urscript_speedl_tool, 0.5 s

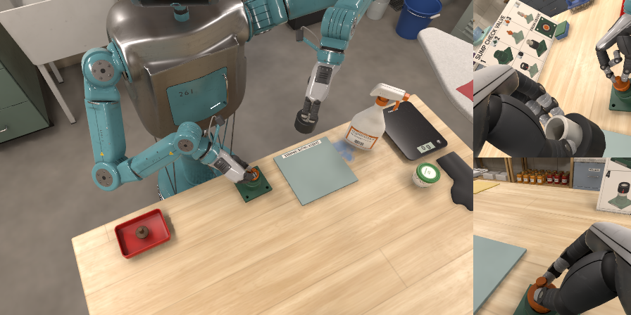R 52 870 484, 58 75 31, 47 0 -88, 1, tips 15 35 124, 16 57 125, 7 45 63. L 199 692 570, 1 100 0, 27 0 96, 26, tips 16 -23 124, 22 -64 125, 4 -64 126. Base. Camera 963, 1 85 52, 100 -1 0

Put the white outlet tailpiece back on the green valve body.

speedl(in_tool([-0.010, 0.000, 0.012, 0.00, 0.00, 0.00]), a=5) # right
rq_move(255) # right
set_thumb([0.000, 0.000, 0.000]) # right
set_index([0.000, 0.000, 0.000]) # right
set_middle([0.000, 0.000, 0.000]) # right
speedl(in_tool([0.000, 0.000, 0.000, 0.00, 0.00, 0.00]), a=5) # left
rq_move(224) # left
set_thumb([0.000, 0.000, 0.000]) # left
set_index([0.000, 0.000, 0.000]) # left
set_middle([0.000, 0.000, 0.000]) # left
set_base([0.000, 0.000, 0.000])
